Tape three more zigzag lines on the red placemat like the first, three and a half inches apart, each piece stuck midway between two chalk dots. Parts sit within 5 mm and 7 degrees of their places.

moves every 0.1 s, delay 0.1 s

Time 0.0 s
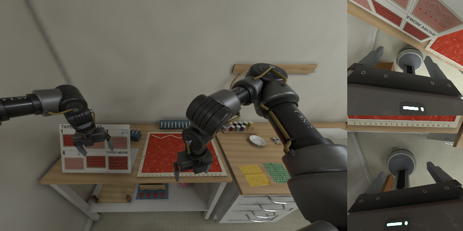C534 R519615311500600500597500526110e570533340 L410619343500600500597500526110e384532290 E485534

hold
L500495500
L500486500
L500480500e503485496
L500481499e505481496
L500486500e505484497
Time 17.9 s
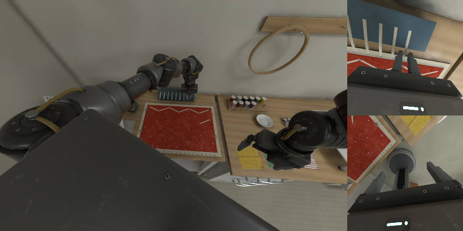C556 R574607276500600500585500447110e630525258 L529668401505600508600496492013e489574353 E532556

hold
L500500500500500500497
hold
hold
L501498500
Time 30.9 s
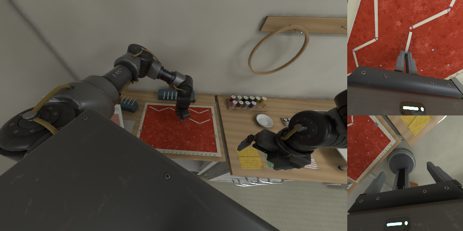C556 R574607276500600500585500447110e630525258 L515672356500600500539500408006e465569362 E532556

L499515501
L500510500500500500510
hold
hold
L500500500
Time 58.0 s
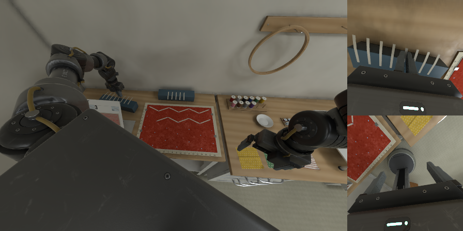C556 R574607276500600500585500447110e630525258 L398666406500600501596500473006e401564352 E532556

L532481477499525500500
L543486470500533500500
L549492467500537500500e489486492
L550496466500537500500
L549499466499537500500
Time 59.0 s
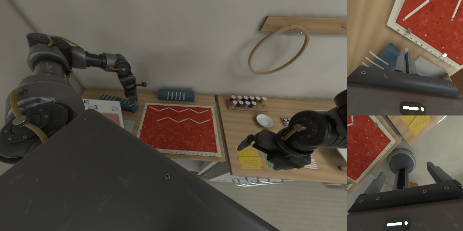C556 R574607276500600500585500447110e630525258 L440659378500600500518500402006e398554350 E532556

L548515467499537500500
L547520468499536500500
L537523474500528499500e537514514
L526523482500519499500
L513518490500510499500
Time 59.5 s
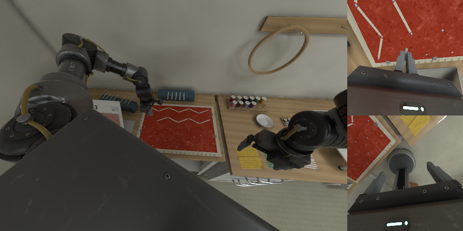C556 R574607276500600500585500447110e630525258 L463667362500600500458500409006e415559359 E532556

L504510496500504500500
hold
hold
hold
hold
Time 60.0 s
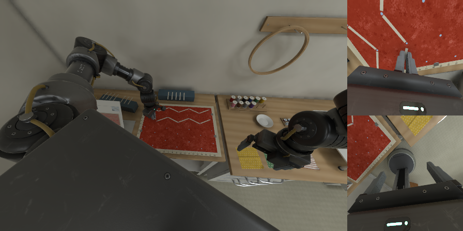C556 R574607276500600500585500447110e630525258 L466672359500600500449500414006e420562360 E532556

L500508501e499507499
L500515501e497516497
L499515500
L499509501500500500510
L500504500
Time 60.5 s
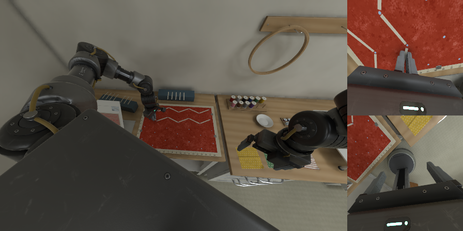C556 R574607276500600500585500447110e630525258 L466676359500600500449500414006e419567359 E532556

hold
hold
L500500500
hold
hold
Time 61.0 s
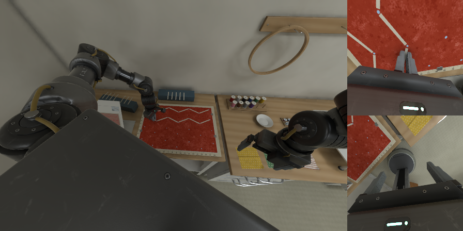C556 R574607276500600500585500447110e630525258 L466678360500600500449500414012e420567359 E532556

hold
L501499500
L502495501500500499500
L504491502501500498500
L506494504501500497500
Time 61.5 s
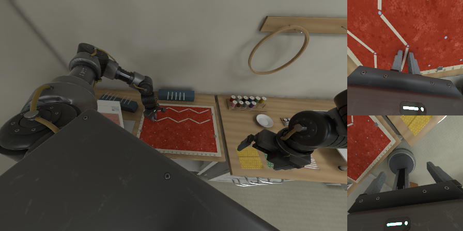C556 R574607276500600500585500447110e630525258 L466676360501600500449500414016e419567359 E532556

L508501506501500497500
L506508505
L503510502
L500507500501500501500
L499504499501500502500
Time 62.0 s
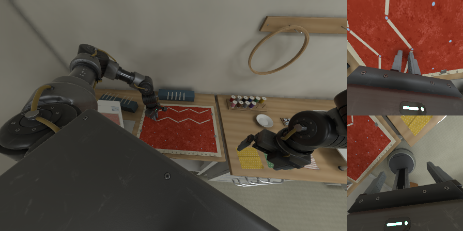C556 R574607276500600500585500447110e630525258 L469678362504600501449503414017e420568359 E532556

L499504500502500503500
L500504500502500503500
hold
L499503500501500501500
L499499500
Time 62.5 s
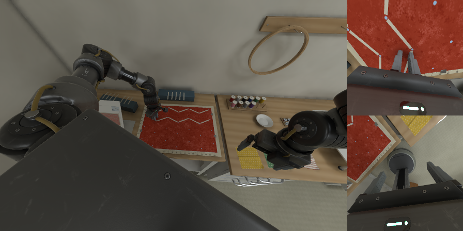C556 R574607276500600500585500447110e630525258 L469678362499600504449503414017e422568360 E532556

L496496501500500500500
L486496508
L476498513
L480503511
L491507505
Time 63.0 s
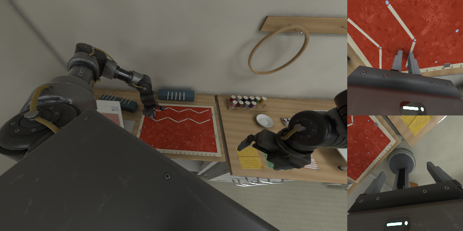C556 R574607276500600500585500447110e630525258 L463677365499600504449503414016e418567359 E532556

L500506501499500499500
L501504500499500498500
L501504500498500497500
L501503500498500496500
L500499500e496497499
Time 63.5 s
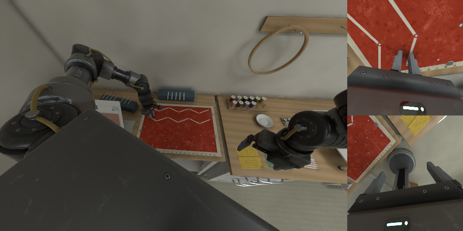C556 R574607276500600500585500447110e630525258 L462678366502600501449502414017e415567358 E532556

L499496501e497494500
L493496504
L489498507
L490503505
L496507502501500501500
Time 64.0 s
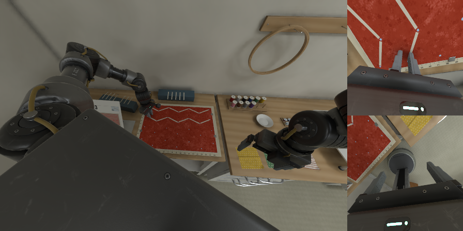C556 R574607276500600500585500447110e630525258 L459677368504600501449503414016e412565357 E532556

hold
hold
hold
hold
hold
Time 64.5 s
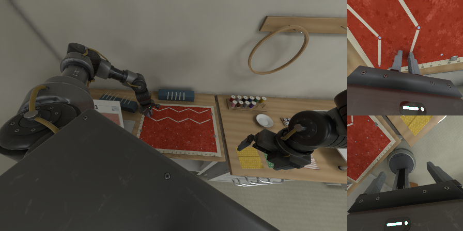C556 R574607276500600500585500447110e630525258 L458678368503600502449503414017e412566357 E532556

L500495500499500501500
L502487501498499502500
L509476505499492502500
L517470509500484501500
L528471514500475500500
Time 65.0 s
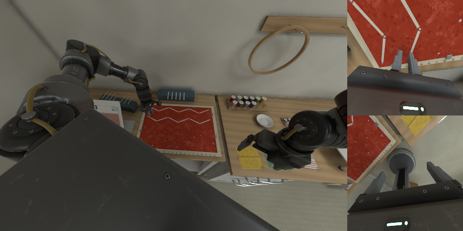C556 R574607276500600500585500447110e630525258 L460671369500600500455501410016e413563358 E532556

L535477518499469500500
L538484521499466500500e534496511
L539487522500465500500e538496511
L539490521500464501500
L539491520500464501500
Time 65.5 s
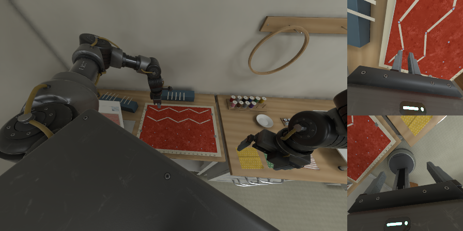C556 R574607276500600500585500447110e630525258 L478662379501600500510500400016e426560362 E532556

L538493520500464500500
L538495520501465500500
L538497521501465500500
L539497521500465500500
L538499520500465500500
